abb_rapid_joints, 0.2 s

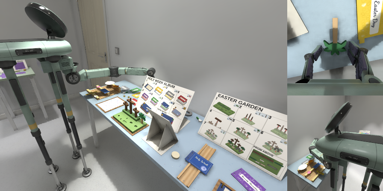R joints 11 90 85 50 -86 -94 -43, 782 -397 816, 1 0 -100, 29 96 0, 77. Torso joints 618. Base. Camera -103 -1205 1439, 62 63 -46, 72 -69 2
MoveAbsJ [10.9,89.8,84.5,49.7,-85.9,-94.0,-43.3], vmax, fine, tool0;
g_MoveTo 76.6;
Set_torso [618.1];
Set_base [0.0,0.0,0.0];

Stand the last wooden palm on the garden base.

g_MoveTo 37.4;
Set_base [0.0,0.1,0.0];
